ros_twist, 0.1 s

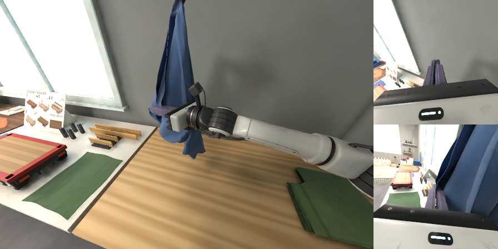R 555 202 1160, 45 88 -14, 89 -45 0, 3. L 599 115 1465, 86 47 -21, 48 -88 -1, 4. Base. Head 10 32. Camera 158 16 1357, 83 15 -53, 17 -98 0

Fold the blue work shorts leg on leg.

right_twist: {linear: {x: 0.000, y: 0.000, z: 0.000}, angular: {x: 0.00, y: 0.00, z: 0.00}}
right_gripper: {position: 0.000}
left_twist: {linear: {x: 0.000, y: 0.000, z: 0.000}, angular: {x: 0.00, y: 0.00, z: 0.00}}
left_gripper: {position: 0.000}
cmd_vel: {linear: {x: 0.000, y: 0.000}, angular: {z: 0.00}}
head: {pan: 0.00, tilt: 0.00}
